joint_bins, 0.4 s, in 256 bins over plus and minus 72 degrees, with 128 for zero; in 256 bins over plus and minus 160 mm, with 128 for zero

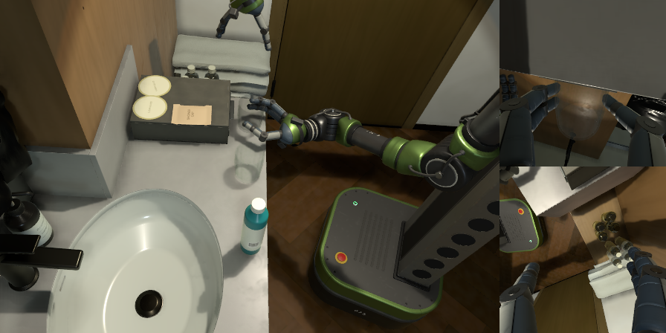R joints -16 73 4 11 -115 17, 681 -34 125, 0 0 -100, 100 0 0, 126, tips 0 -75 146, 12 74 147, -12 74 147. L joints -28 -4 74 -102 -83 29, 570 175 54, 97 17 20, -18 98 0, 58, tips 0 36 144, 12 -40 147, -12 -41 146. Torso joints 627. Camera 371 851 764, 16 -58 -80, -93 -37 8

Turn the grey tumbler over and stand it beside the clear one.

128 128 128 128 128 128 255 128 128 128 128 128 128 128 128 128 129 129 126 128 128 129 89 128 128 128 128 128 128 128 128 128 128
